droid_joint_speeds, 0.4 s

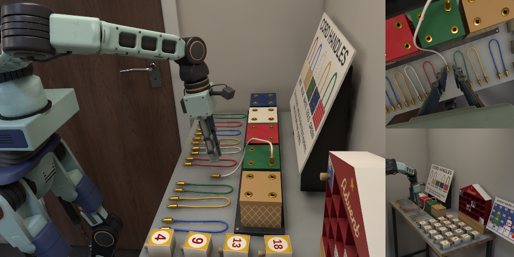R joints 46 70 72 101 98 -66 55, 578 -15 92, 16 -5 -99, -5 -100 5, 21. Torso joints 414. Base. Camera 725 -816 584, -22 86 -45, 98 19 -11

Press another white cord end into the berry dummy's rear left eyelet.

[-0.18, 0.20, -0.02, -0.47, 0.39, -0.31, -0.41, 0.85, 0.000, 0.000, 0.000, 0.000]
